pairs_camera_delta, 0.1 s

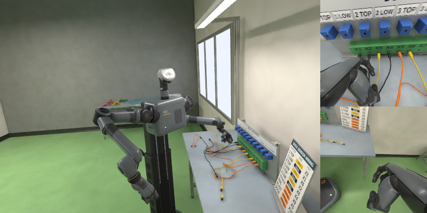R -63 456 1005, -1 81 59, 83 34 -44, 12, tips 18 26 107, 26 66 109, 6 44 75, -13 40 67. L 587 326 1768, -13 95 -29, -90 -23 -36, 12, tips 17 -27 108, 26 -67 109, 6 -43 75, -13 -40 66. Base. Camera 849, -9 -97 -22

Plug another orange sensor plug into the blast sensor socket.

R: position x=+0 y=+0 z=+0 grip=+1 thumb thumb_x=+0 thumb_y=+0 thumb_z=+0 index index_x=+0 index_y=+0 index_z=+0 middle middle_x=+0 middle_y=+0 middle_z=-1 ring ring_x=+0 ring_y=+0 ring_z=+1 | L: position x=-6 y=+6 z=-23 rotation rx=+1.3 ry=+15.8 rz=+2.2 grip=-1 thumb thumb_x=-1 thumb_y=+0 thumb_z=+0 index index_x=+0 index_y=+0 index_z=+0 middle middle_x=+0 middle_y=+0 middle_z=+0 ring ring_x=+0 ring_y=+0 ring_z=-1
